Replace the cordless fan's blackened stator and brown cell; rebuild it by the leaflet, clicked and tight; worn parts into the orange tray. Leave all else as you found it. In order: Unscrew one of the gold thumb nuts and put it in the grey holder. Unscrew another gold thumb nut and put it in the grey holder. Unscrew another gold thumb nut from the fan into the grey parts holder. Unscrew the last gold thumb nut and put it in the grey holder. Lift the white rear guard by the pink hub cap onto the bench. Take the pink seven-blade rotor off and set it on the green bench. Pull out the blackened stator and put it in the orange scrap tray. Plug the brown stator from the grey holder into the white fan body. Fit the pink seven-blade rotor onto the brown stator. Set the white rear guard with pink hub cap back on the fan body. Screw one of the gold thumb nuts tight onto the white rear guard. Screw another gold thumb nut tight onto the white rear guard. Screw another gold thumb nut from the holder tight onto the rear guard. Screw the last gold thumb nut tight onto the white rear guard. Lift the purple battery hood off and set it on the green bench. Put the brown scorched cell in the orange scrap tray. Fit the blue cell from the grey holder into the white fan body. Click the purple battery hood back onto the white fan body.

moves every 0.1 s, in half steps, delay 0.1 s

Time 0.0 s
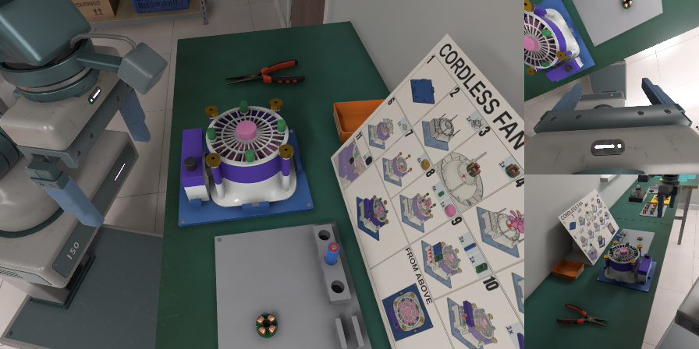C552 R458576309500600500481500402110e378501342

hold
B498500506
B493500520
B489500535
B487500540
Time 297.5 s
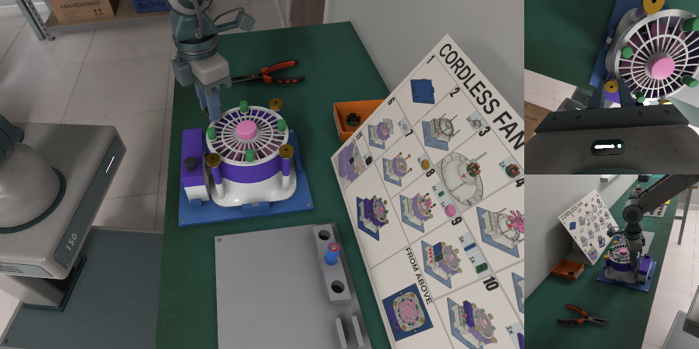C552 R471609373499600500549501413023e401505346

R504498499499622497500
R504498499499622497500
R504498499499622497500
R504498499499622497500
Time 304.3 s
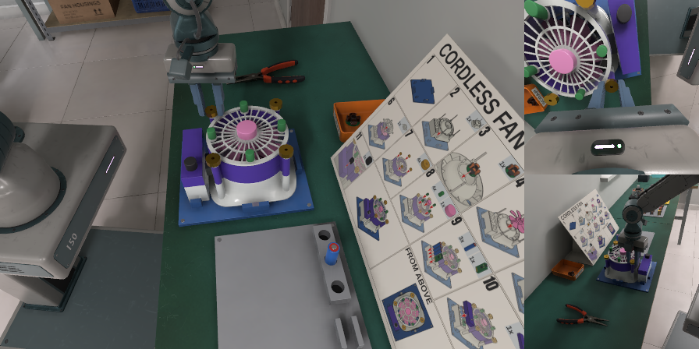C552 R471609373499600500401499515024e399505351

R502498501501622498500
R503498499501610498500
R501498498500592500500
R503498499500556500500
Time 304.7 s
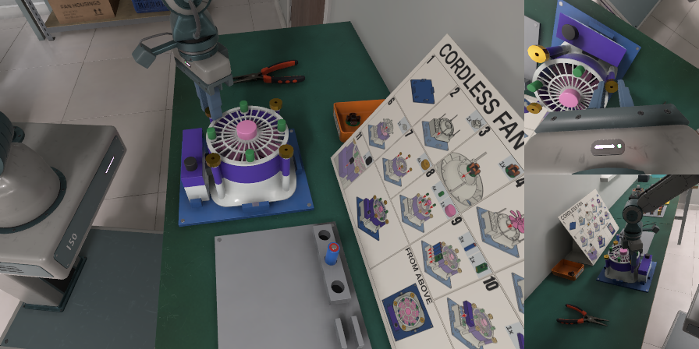C552 R471609373500600500443500582023e399505352

R501498498500524500500
hold
hold
R501498498500502500510
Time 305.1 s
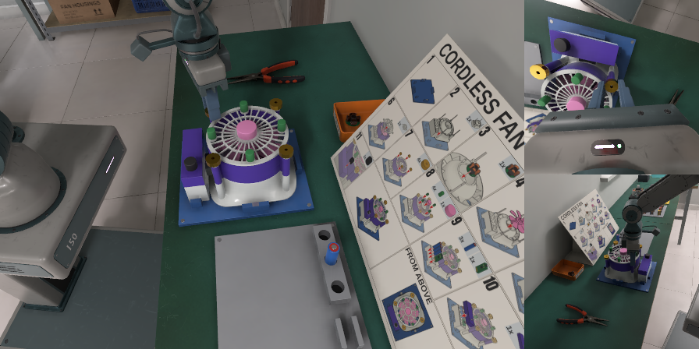C552 R472609373500600500458500591023e399505352

hold
R500500500
hold
hold
hold
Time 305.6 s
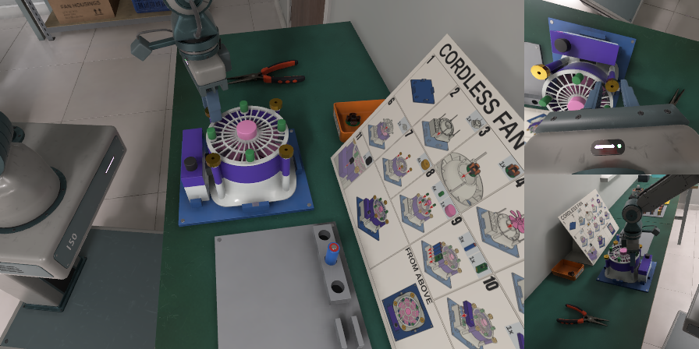C552 R472609373500600500459500591033e399505352

hold
hold
R500502500
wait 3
R500484500500476500500
R498470499500448500508
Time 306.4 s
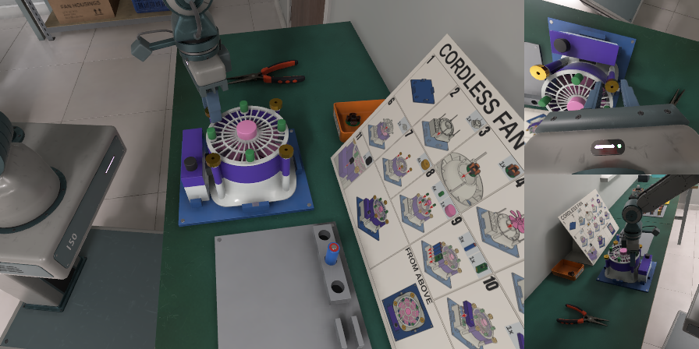C552 R472609373500600500459500591033e399505352

R496470499500422500500
R498480499500404500500
R496488499500396500500
R495490496500394500500
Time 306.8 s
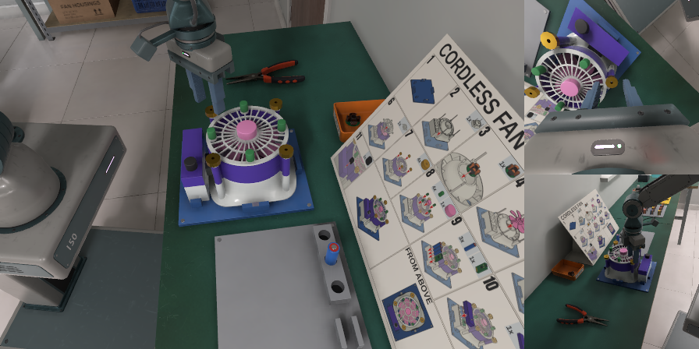C552 R471604373500600500419500558041e396504351

R493492495500394500500
R491492495500396500500
R489494494500396500500
R490496492500394500500
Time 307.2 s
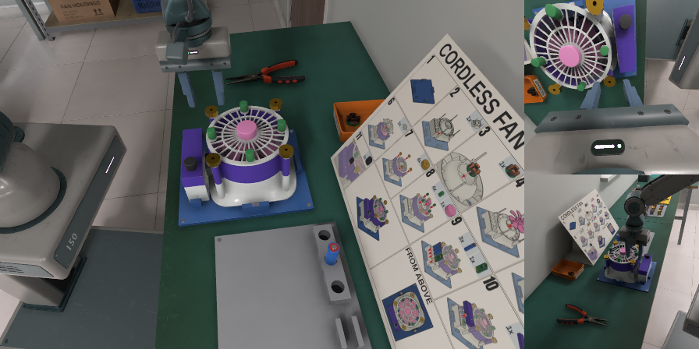C552 R470602372500600500401500485041e394503350

R490498492499394502500
R488498492499394502500
R486500491500394500500
R484500490500394500500
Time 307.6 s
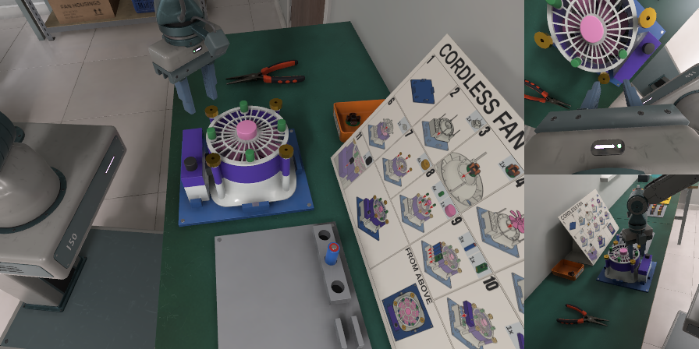C552 R468602370499600500440500420041e392503349

R484500490500394500500
R486500491500394500500
R486502491500394500500
R486502491500396500500
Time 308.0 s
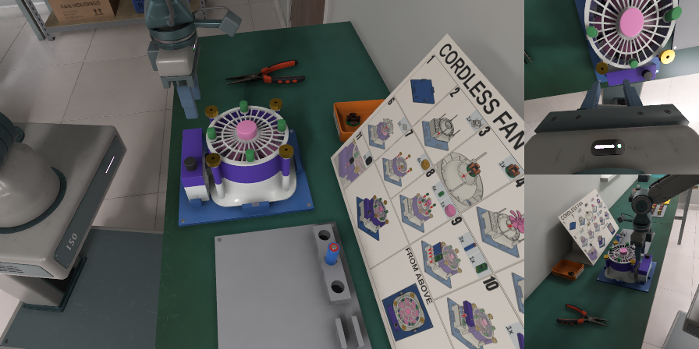C552 R465602368500600500514500401041e389502348

R488502492500396500500
R489504494498394499500
R491508495498394499500
R493510495500396500500
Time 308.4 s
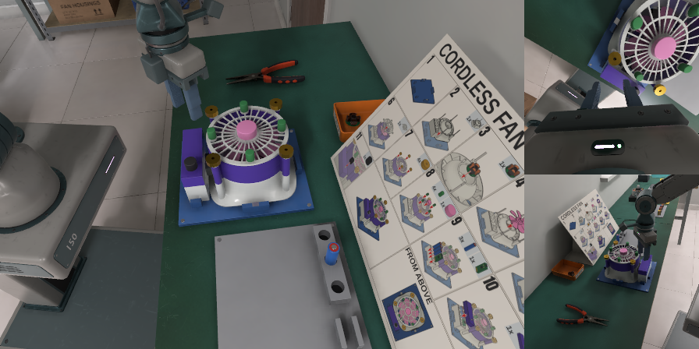C552 R462602367500600500579500438041e386502348

R497512497500402500500
R498512499500414500500
R500506500500448500500
R500502500
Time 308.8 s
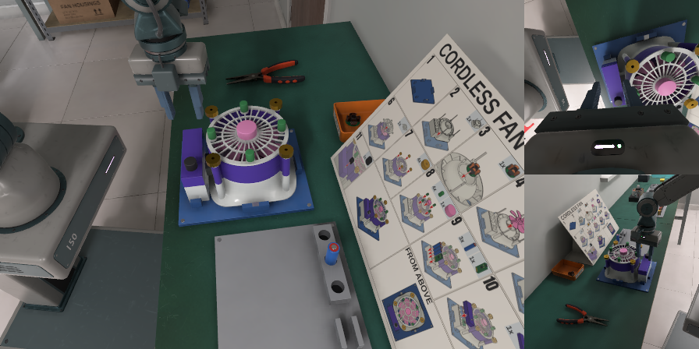C552 R461605366500600500600500505041e386502347

R500500500500498500500
hold
R500502500
R498518499
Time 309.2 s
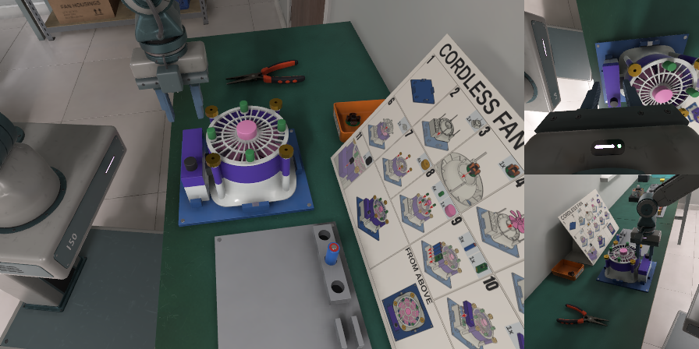C552 R461605366500600500599500513041e387502347

R498536499
R500542500
R500540500
R500540500
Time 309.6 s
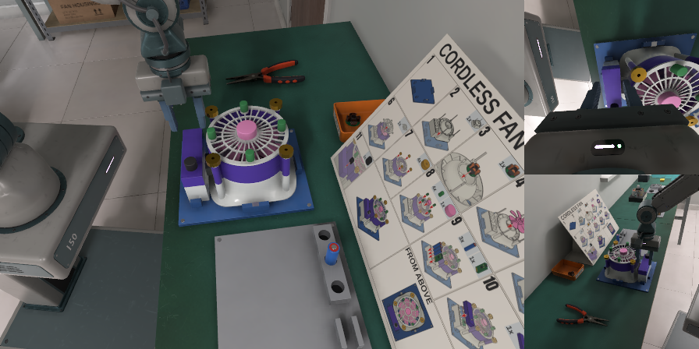C552 R461612366500600500599500513041e390503348

R500540500
R500534500498500499500
R500528500
R500516500500500500500
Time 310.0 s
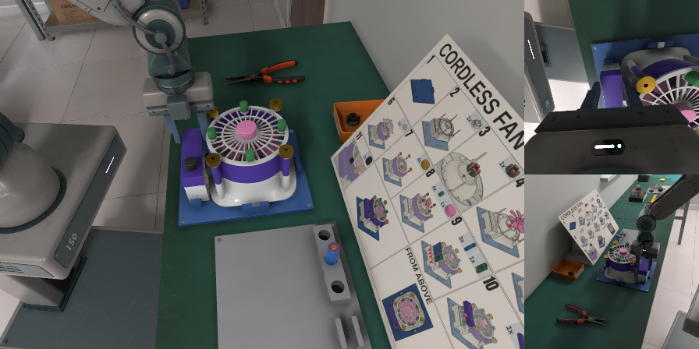C552 R461620366500600500599500513041e395504348

hold
hold
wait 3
R500500500500500500460
R500500500500500500460
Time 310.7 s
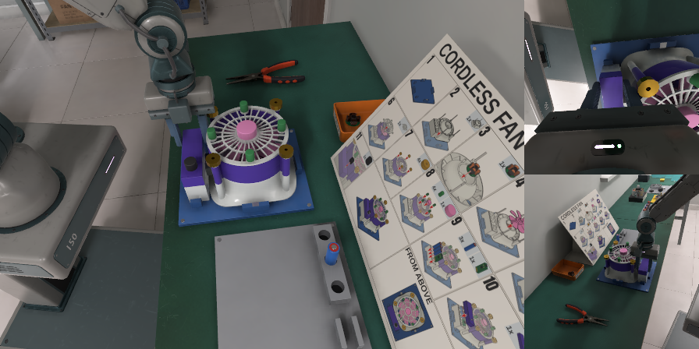C552 R461621366500600500599500513041e397504348

R500500500500500500463
hold
R500498500
R500492500
R500486500
R500482500
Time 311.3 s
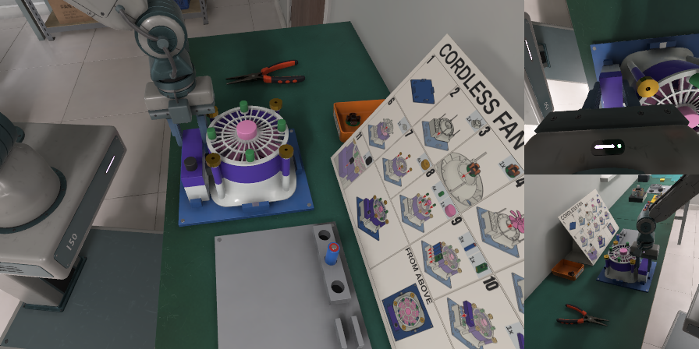C552 R461621366500600500599500513037e397504348

R500488500
hold
hold
hold
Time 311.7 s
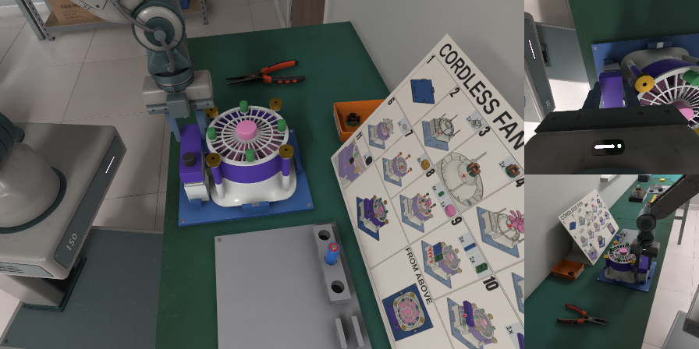C552 R461618366500600500599500513037e395503348

R500464500
R501426503
R500406517
R505414540
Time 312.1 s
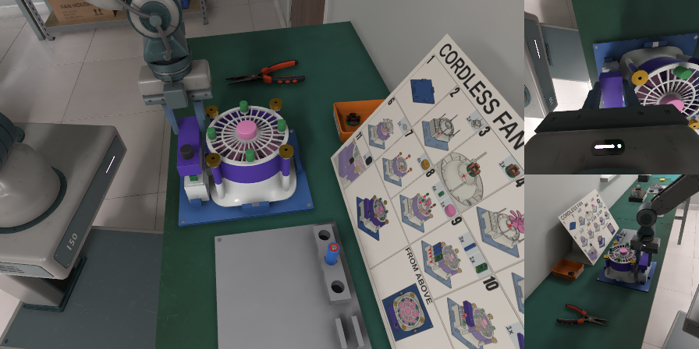C552 R461611366500600500599500513037e390503348

R510446574
R513480602
R515500615
R515508615
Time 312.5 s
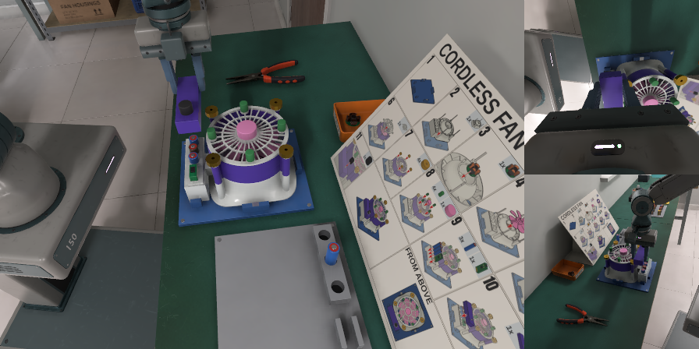C552 R463599380500600499599500513037e389502349

R514528606
R512552598
R509578577
R507596560
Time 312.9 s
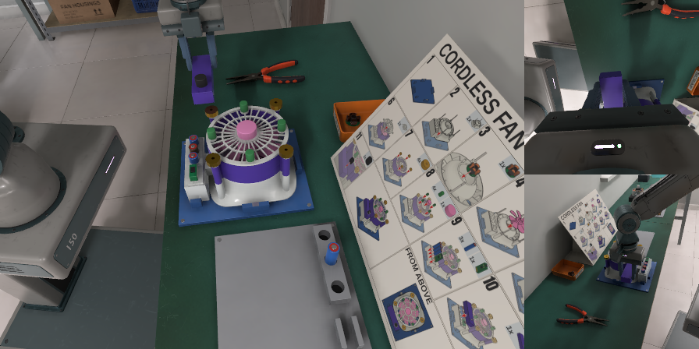C552 R465604403499600499599501513037e402506356

R508604545
R506604538
R502588524
R500566511499500497500
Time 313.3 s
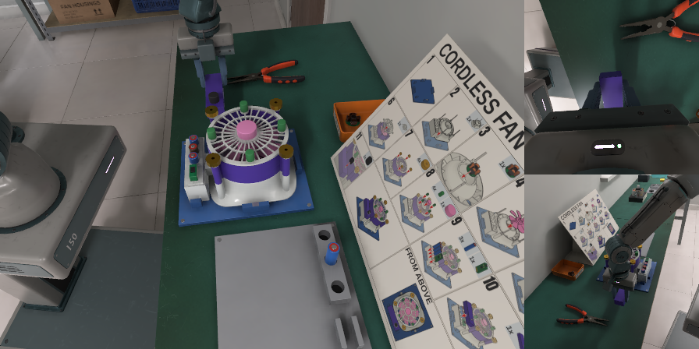C552 R466625414499600500599501512037e417513364

R502542501
R501528498
hold
hold
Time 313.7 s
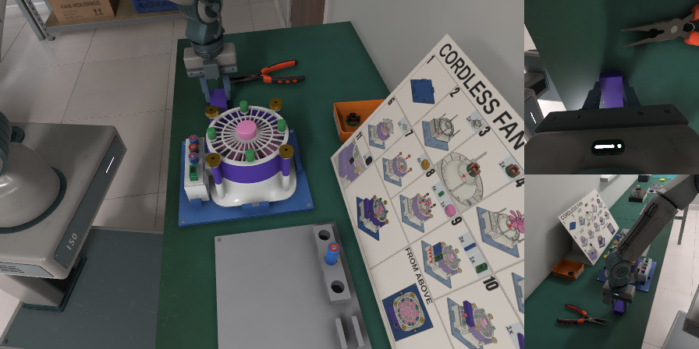C552 R466636416500600500599500513037e422517368

hold
R498504499
R498502499499500502510
R498500499499500502509
R501500498
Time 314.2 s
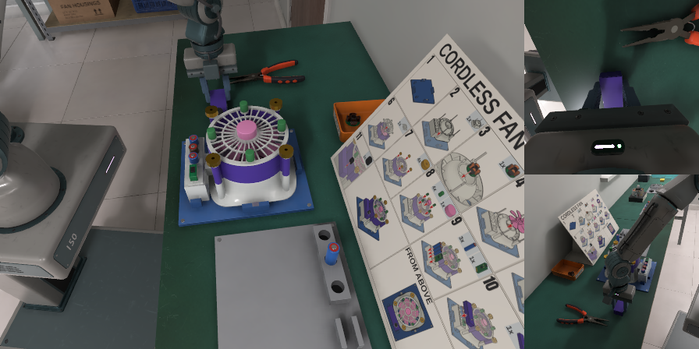C552 R466636416500600500599500512045e422517368

hold
R501492498
R499460496
R498426487500500500482
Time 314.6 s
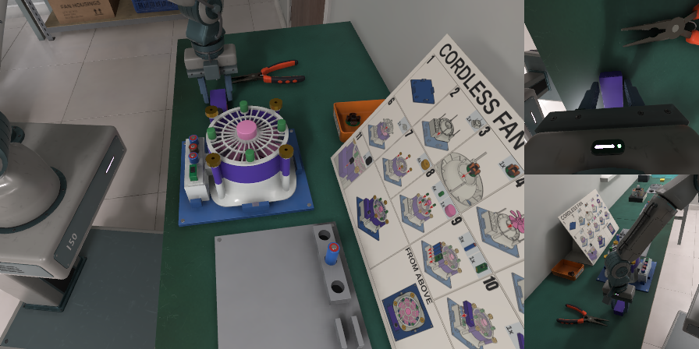C552 R466635416499600500599501512046e422517368

R494412458
R492414427
R489420409
R489426403
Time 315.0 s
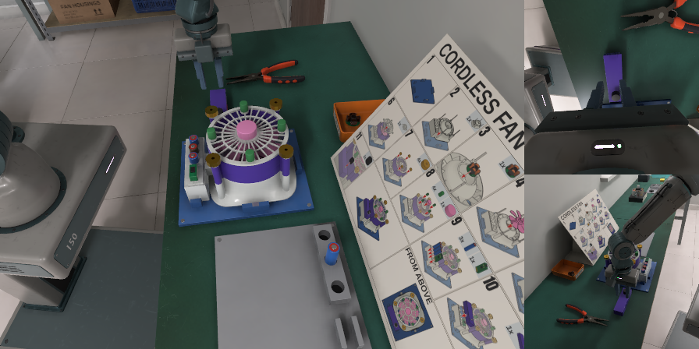C552 R465619407500600500599500512028e411510359

R489434399
R489442392500500500500
R487462385
R485482385
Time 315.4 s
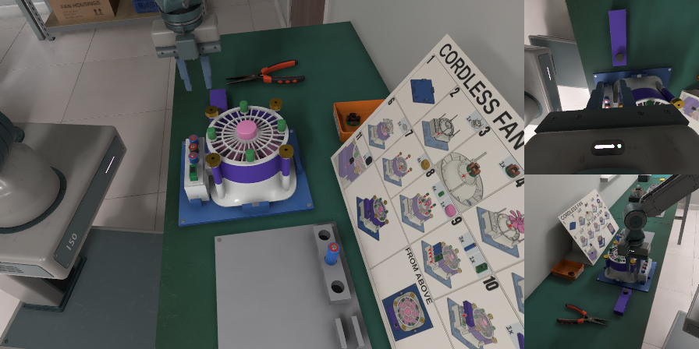C552 R464604386500600500599500513028e394503350

R488500396
R491510416
R496510452
R498504482
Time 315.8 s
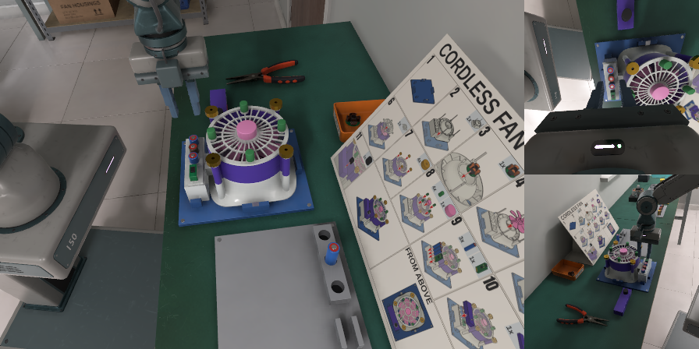C552 R461603364500600500599500513028e386502347

R501500498
hold
hold
hold
R500526500
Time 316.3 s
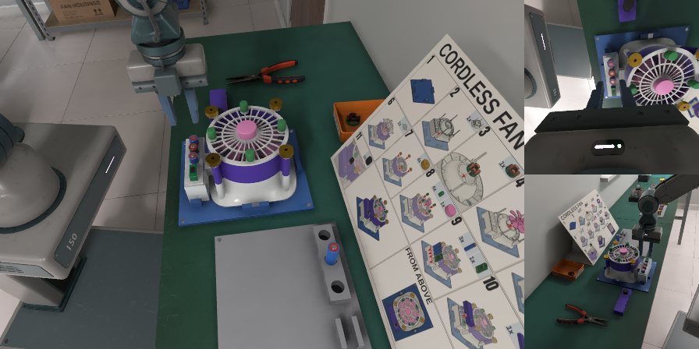C552 R461604362500600500599500513028e386502347

R503554499
R503564499
R500558500
R497554501
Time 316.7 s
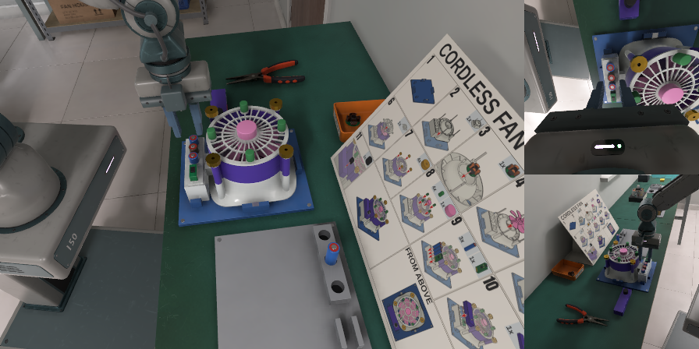C552 R462612362500600500599500513028e391503347

R500550500
R500532500
hold
hold
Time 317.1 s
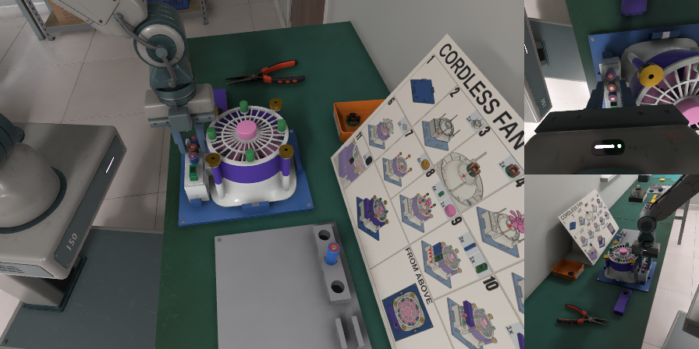C552 R461622362500600500599500513028e398504347

R500498500500500500472
hold
hold
hold
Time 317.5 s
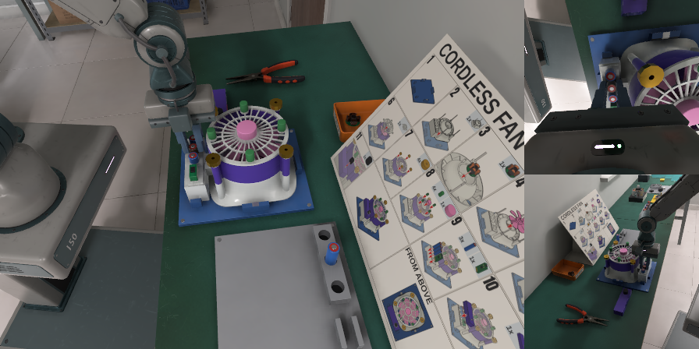C552 R461622362500600500599500513017e398504347

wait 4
R501500498
hold
hold
hold
R500474500
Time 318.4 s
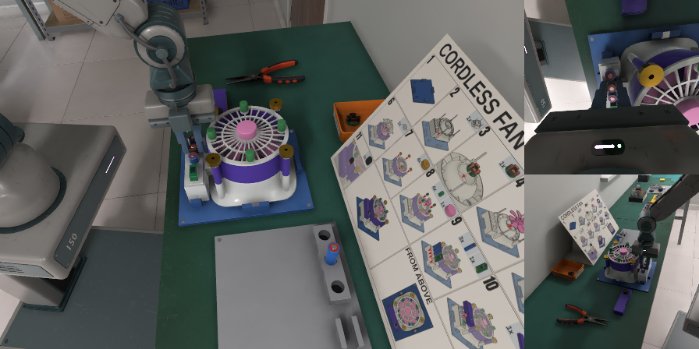C552 R461622362500600500599500512016e398504347

R500442500
R498412499
R500396500
R509388503497498501500
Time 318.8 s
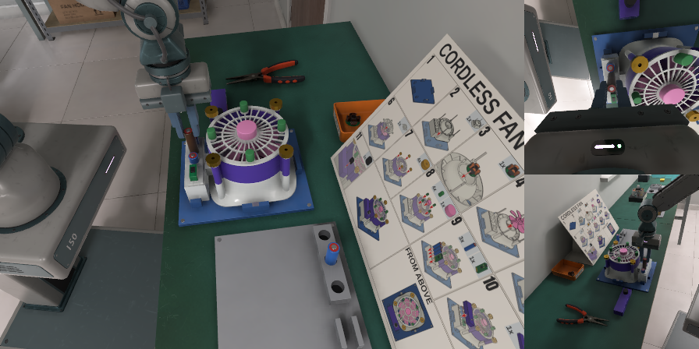C552 R462609362500600500599500513016e390503347

R523392506494496500500
R554420517484490498500
R584450527472486496500
R606478535464482494500
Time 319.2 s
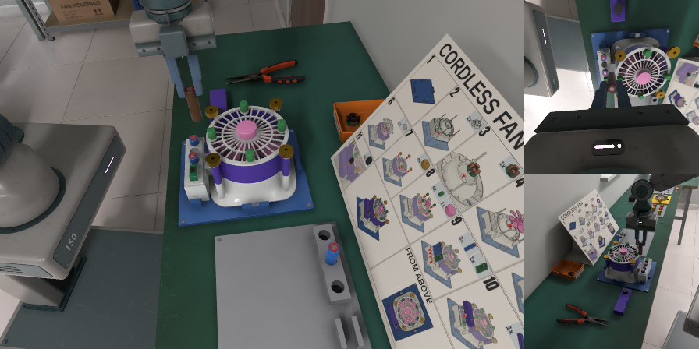C552 R469589364502600491598500518016e385502347

R612492537463482491500
R613498540463480489500
R615502540464480487500
R613508540466480488500
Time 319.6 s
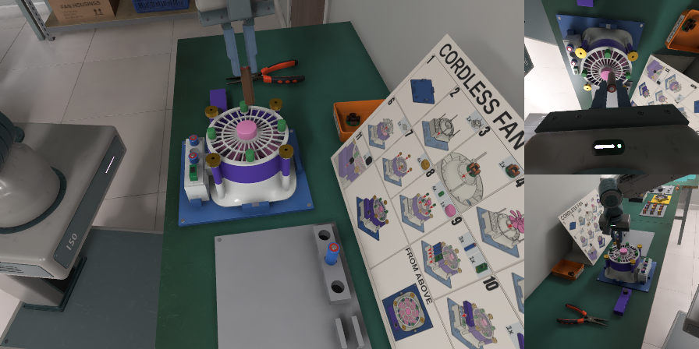C552 R493587372510594467595501531016e408508352

R611514539467482486500
R611524539469482485500
R611532541471480486500
R609538540473480486500
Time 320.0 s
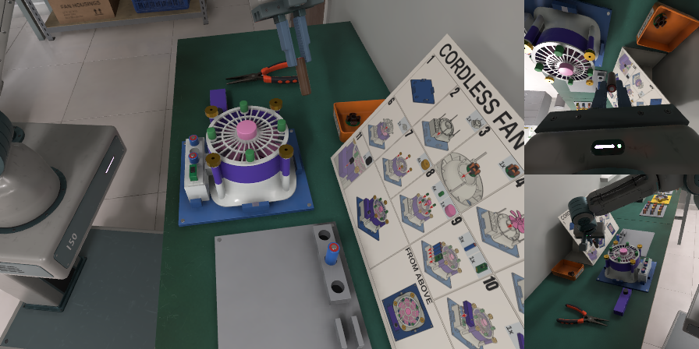C552 R516590381524583449590500543016e427519363

R607542540474480484500
R604544541474480484500
R604546543476482485500
R598556541478482484500
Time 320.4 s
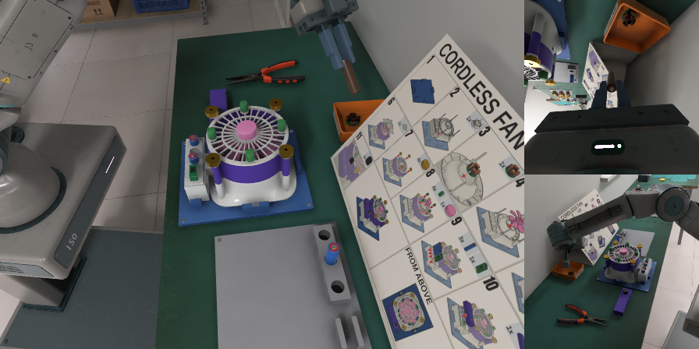C552 R538599389539569439584501554016e442536376

R585568536480484485500
R559578525487488489500
R535582514492492493500
R516552503
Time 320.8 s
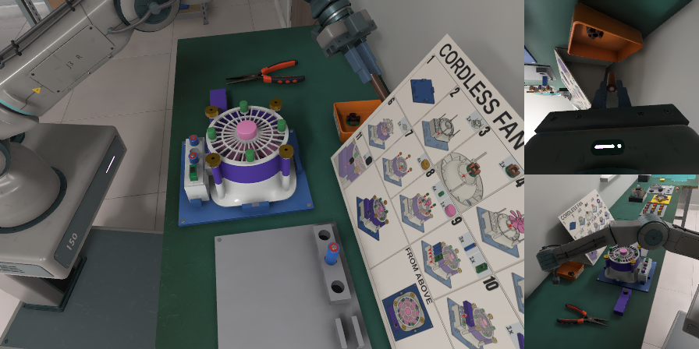C552 R553614396549559436579500561016e451558386

R504520501
hold
hold
R500502487
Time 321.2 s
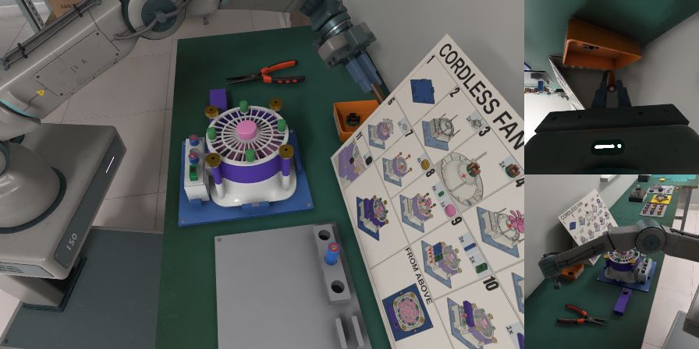C552 R554618396551557436578500562016e452562388

R499502478
R500500481
hold
hold
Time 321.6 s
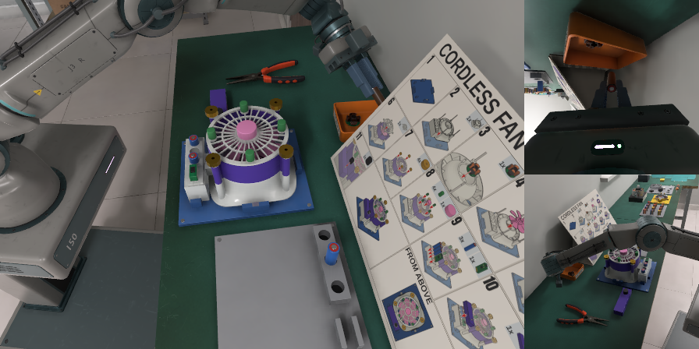C552 R554618393551557436578500562016e452560386

hold
R500516500
R500534500
R500542500
R500534500
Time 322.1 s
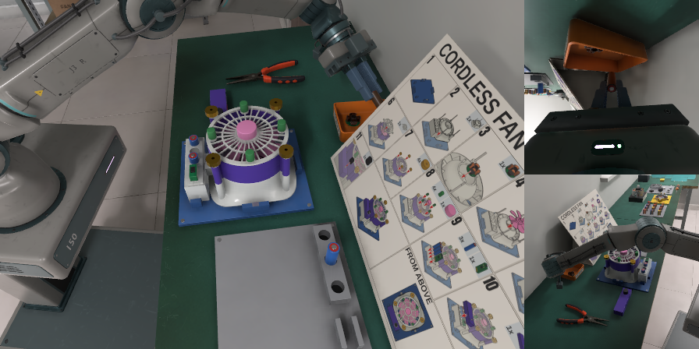C552 R554622393551557436579500562016e453561387

R500526500
R500520500
R500510500
R500502500
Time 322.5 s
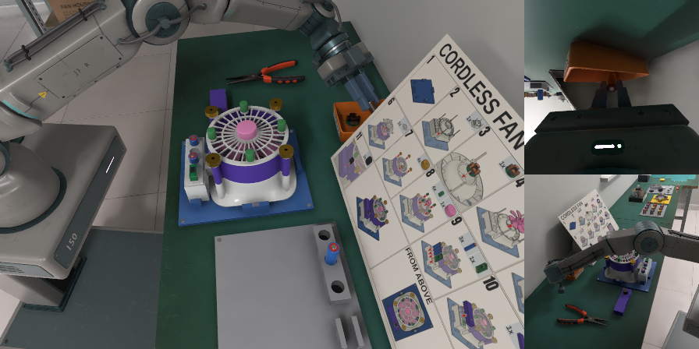C552 R554628393551557436579500562016e454564387

hold
hold
R504502501
R509502505
hold
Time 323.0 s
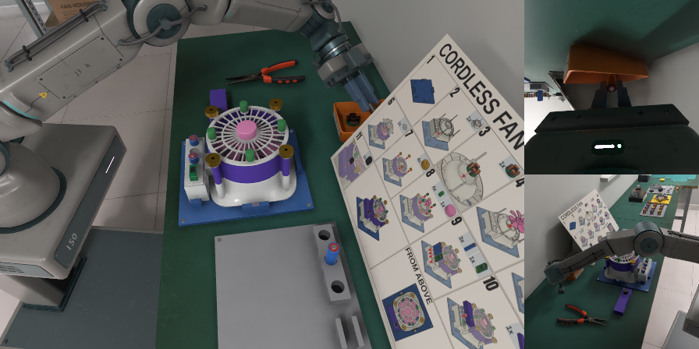C552 R554629393551557436579500562016e454565387

hold
R500500500500498500500
hold
hold
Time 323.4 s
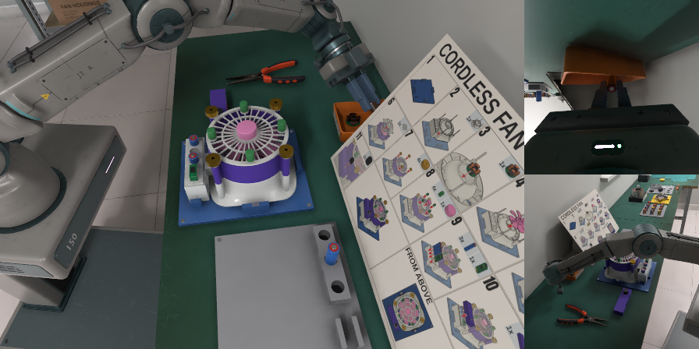C552 R555629394551558436578500562016e454567388

R501498498500500500515
hold
hold
hold
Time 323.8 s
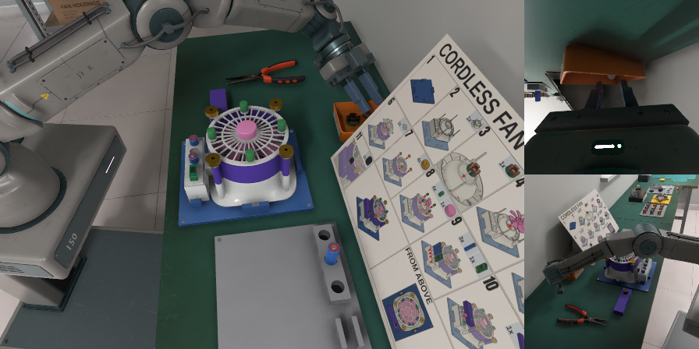C552 R556629393551558436578500563031e454566388

hold
hold
R497498501
R493482508
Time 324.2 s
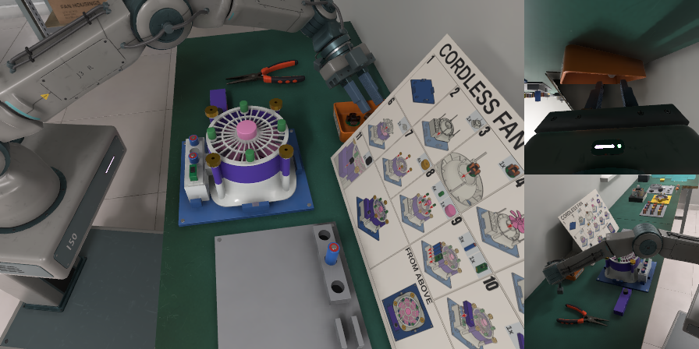C552 R555629393551558436578500563031e454566388

R489462513
R484452516502502501500
R479452512
R463452502506504506500e481446481
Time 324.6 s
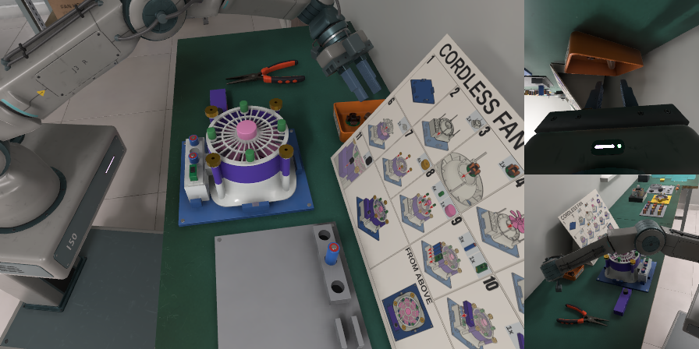C552 R553621396550558436578500562031e452563388

R445450489512506508500e476422466
R426446476517510512500
R411444471522512516500
R407444463524512517500
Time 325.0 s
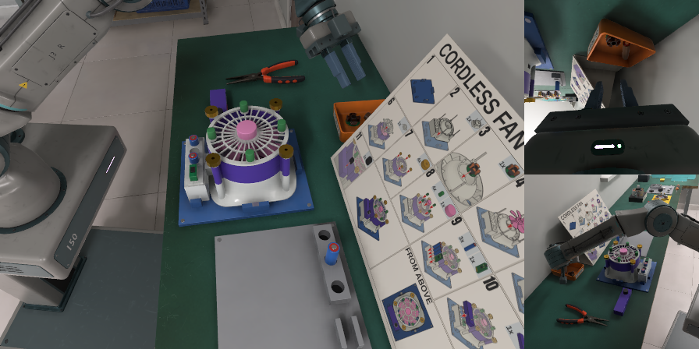C552 R540610394543567440581500558031e447547382

R410448456526514517500
R417456441528516518500
R427464424528518518500
R441476407528518516500
